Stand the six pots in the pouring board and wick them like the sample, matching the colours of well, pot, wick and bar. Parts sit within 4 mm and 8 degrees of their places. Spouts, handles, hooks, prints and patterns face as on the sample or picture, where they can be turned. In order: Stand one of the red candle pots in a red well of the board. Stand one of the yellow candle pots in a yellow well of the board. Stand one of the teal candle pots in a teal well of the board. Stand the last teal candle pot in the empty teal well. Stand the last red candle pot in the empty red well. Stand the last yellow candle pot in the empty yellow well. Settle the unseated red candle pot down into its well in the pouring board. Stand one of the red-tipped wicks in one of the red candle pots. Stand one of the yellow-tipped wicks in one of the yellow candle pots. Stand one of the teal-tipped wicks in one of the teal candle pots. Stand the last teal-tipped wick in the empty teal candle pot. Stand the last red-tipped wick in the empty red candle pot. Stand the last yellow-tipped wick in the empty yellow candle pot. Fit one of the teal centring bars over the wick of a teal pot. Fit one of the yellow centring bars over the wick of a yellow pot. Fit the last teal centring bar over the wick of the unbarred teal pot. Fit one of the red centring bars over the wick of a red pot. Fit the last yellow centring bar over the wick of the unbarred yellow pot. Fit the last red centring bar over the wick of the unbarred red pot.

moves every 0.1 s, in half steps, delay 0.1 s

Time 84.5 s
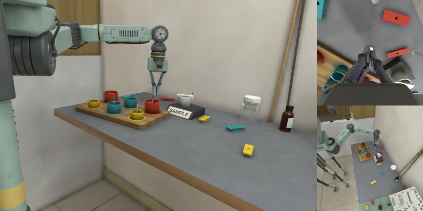C515 R494552492500600500599500511001e407497469

R472438475
R456444457
R440454443
R432470436
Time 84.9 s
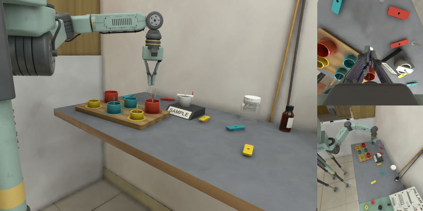C515 R487540484500600501599500511001e401491467

R430484435
R435494439
R448500449
R465508465
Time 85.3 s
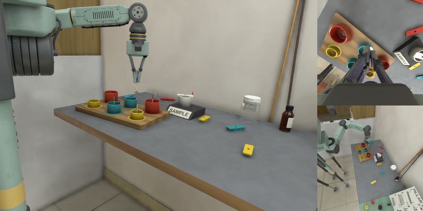C515 R473536471500600501599500511001e385488462

R480514480
R491512492
hold
hold
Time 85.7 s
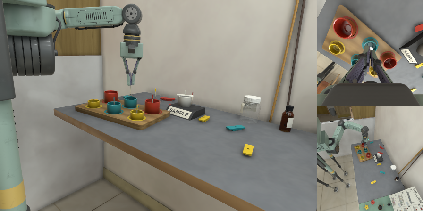C515 R469538467500600500599500511001e380489460

hold
R500516500
R501534498
R501540498
R500538500
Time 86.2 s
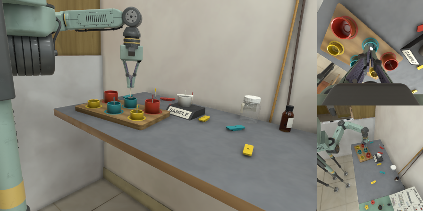C515 R469542467500600500599500511001e380491460

R500534500
R500526500501500498500
R500518500
R500510500
